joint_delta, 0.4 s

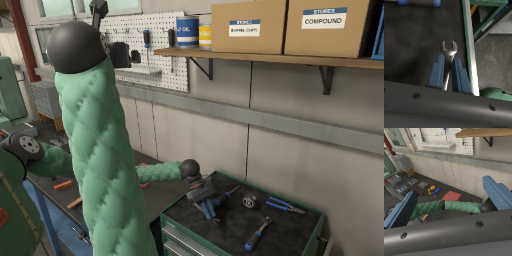R joints 80 22 -18 118 -75 75 10, 536 -21 750, 1 98 -19, 100 -1 1, 110. L joints 35 40 -32 109 -113 75 -17, 796 178 82, 34 -56 -76, -85 -52 0, 14. Torso joints 808. Camera 672 -643 824, 7 92 -39, 100 -9 -4

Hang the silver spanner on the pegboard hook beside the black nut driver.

L504503500506502506502486
